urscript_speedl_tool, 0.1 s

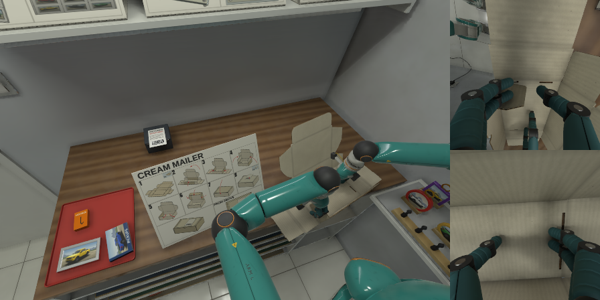R 468 746 457, -2 100 8, 87 -2 49, 76, tips 0 -47 145, 12 46 146, -12 46 146. L 323 707 342, 16 98 15, -49 -5 87, 37, tips 0 27 146, 12 -27 147, -12 -27 147. Base. Camera 1605, 1 76 65, 100 -1 0

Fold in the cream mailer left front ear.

speedl(in_tool([0.000, 0.000, 0.000, 0.00, 0.00, 0.00]), a=5) # right
rq_move(94) # right
set_thumb([0.000, 0.000, 0.000]) # right
set_index([0.000, 0.000, 0.000]) # right
set_middle([0.000, 0.000, 0.000]) # right
speedl(in_tool([-0.101, -0.039, 0.028, 0.04, 0.11, 0.00]), a=5) # left
rq_move(181) # left
set_thumb([0.000, 0.000, 0.000]) # left
set_index([0.000, 0.000, 0.000]) # left
set_middle([0.000, 0.000, 0.000]) # left
set_base([0.000, 0.000, 0.00])
